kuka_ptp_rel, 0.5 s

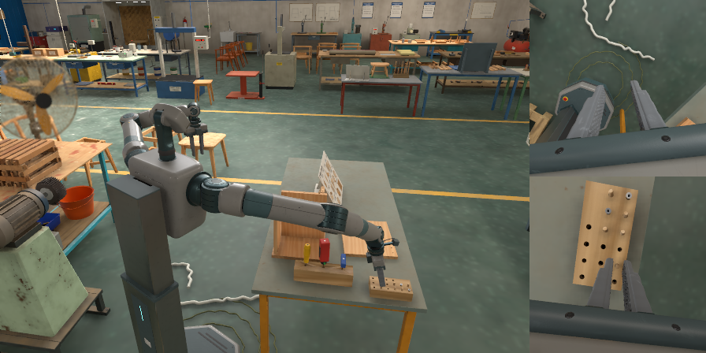R joints 82 68 -121 67 -92 46 -114, 565 -739 83, 13 -22 -97, -87 -50 -1, 16. L joints 107 64 -96 104 -80 97 115, 557 418 417, 0 0 -100, 96 -26 0, 42. Torso joints 813. Base. Camera -733 -1131 1220, 70 57 -44, 63 -78 -1

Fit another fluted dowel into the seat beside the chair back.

R: PTP_REL {A1 -2.12, A2 -1.39, A3 0.01, A4 -1.79, A5 0.36, A6 -1.49, A7 0.12}
